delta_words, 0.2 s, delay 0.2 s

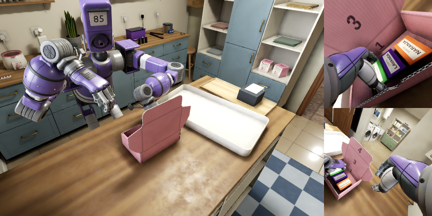R -187 391 541, 16 99 -2, 88 -15 -44, 30, tips 15 25 124, 21 69 125, 4 69 126, -12 70 121. L 4 666 683, 12 99 10, -65 0 76, 87, tips 16 5 124, 22 -97 125, 4 -97 125, -12 -97 121. Base. Camera 685, 2 60 80, 100 -3 0

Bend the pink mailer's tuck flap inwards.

R right 41 up 11 away 17 tipaway 4 cw 10 tipleft 7 close 1t500500500m500501500r500501500 L up 64 away 3 tipnear 3 tipleft 3 close 5t499495500i499502500m500503500r500502500 B500500500
